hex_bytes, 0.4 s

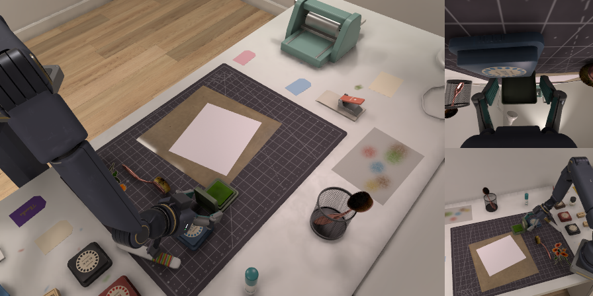R -67 697 380, 49 66 57, -76 0 65, 78. Camera 728, -3 78 62, 100 3 0

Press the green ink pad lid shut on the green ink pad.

7D68008147EFB678112F4
